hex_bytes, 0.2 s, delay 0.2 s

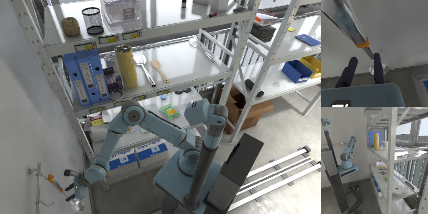R -451 1001 386, -83 45 -33, -37 2 93, 41. Base. Camera 2036, 0 72 69, 100 0 0

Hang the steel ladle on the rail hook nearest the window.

7768136228008008004F1800800800
